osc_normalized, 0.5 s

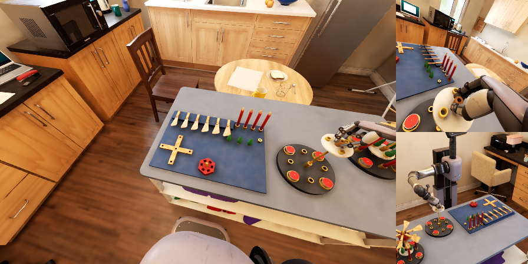R 472 -388 213, -15 37 -92, 89 46 4, 10, tips 13 26 104, 20 47 106, 5 50 105, -9 36 47. Base. Camera 122 14 609, 58 14 -81, 23 -97 0

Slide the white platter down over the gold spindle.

[0.001, 0.002, -0.061, 0.000, 0.000, 0.000, 1.00, -0.011, -0.005, 0.003, 0.000, 0.000, 0.000, 0.000, 0.000, 0.000, 0.000, 0.000, 0.000, 0.000, 0.000, 0.000]
